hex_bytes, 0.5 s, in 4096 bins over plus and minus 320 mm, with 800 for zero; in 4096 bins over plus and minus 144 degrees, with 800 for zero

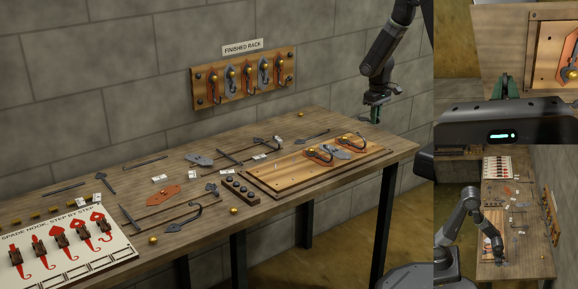R 578 703 1618, 0 100 0, -81 0 -59, 9. Base. Camera 1572, -2 43 90, 100 5 0

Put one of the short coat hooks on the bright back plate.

871ACF6798017FE818FF5800800800
